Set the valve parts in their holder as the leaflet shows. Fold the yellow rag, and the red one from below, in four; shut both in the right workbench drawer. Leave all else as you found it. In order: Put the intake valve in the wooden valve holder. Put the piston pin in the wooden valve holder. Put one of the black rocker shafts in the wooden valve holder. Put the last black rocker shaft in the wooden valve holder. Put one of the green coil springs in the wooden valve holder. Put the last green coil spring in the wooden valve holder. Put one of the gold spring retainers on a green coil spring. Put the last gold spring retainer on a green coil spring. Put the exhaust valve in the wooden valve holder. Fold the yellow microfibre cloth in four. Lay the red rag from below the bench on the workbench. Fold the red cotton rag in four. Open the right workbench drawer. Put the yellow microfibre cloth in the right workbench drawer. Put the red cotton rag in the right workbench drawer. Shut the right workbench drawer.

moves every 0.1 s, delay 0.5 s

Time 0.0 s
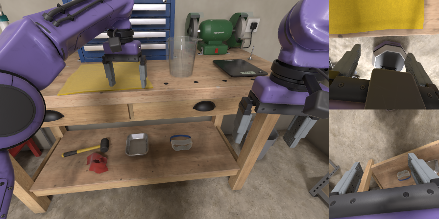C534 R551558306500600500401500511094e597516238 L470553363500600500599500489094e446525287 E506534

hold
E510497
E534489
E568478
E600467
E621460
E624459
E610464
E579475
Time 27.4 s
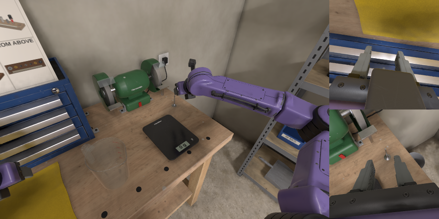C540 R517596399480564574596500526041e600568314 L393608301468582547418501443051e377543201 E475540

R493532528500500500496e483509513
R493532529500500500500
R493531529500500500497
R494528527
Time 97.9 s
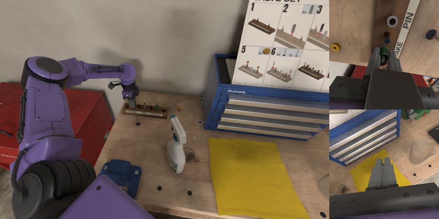C548 R606569283538564567587500450004e621559175 L455655398501600500487500401019e420560333 E535548

hold
hold
hold
L500490500e495500498
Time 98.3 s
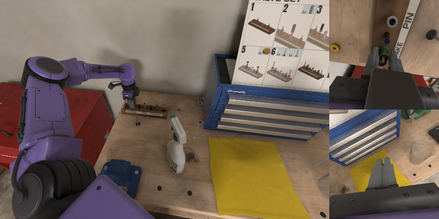C548 R606569283538564567587500450004e621559175 L455655398500600500487500401033e420560333 E535548

L500479500
L500465501500501501500
L500457502500502501500
L499461505501507502500
L499472507504513503500
L498486510506519505500
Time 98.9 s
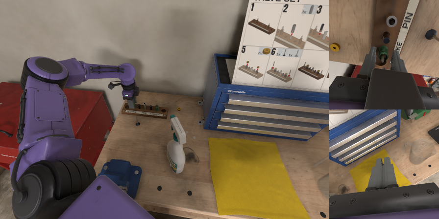C548 R606569283538564567587500450004e621559175 L455653398501600500487500401033e419560332 E535548

L497494512507522505500
L497498513507523506500
L497499513508523505500
L498499513508523505500e495505498
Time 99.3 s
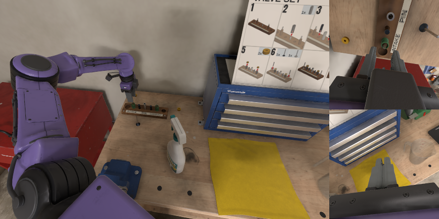C548 R606569284538564567587501450004e621560175 L455641400499600502480502402033e417557330 E535548

L498499514508523505500
L498499514508523505500
L497499514508523505503
L498499513508524505500
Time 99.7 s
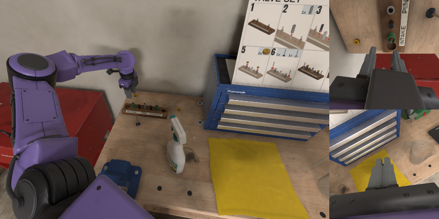C548 R606569283538564567587500450004e621560175 L454639403494599511456507411033e417556330 E535548

L498499513509524505500
L499499513509524505500
L499499513509523505500
L499498513508523505500
